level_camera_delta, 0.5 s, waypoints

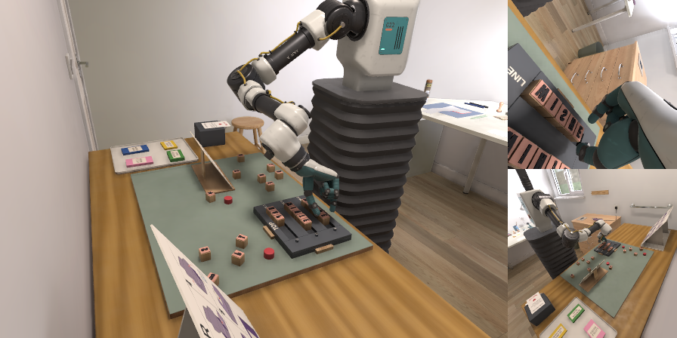R 191 465 725, 19 88 -44, 92 -1 40, 18, tips 15 24 124, 15 69 126, 6 44 69, -10 41 61, -22 40 55. Base. Camera 534, 1 44 90, 100 -2 0

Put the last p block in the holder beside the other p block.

R378482431514559503499t500501500i500499500m500500505r500499505l501499505 B500500500
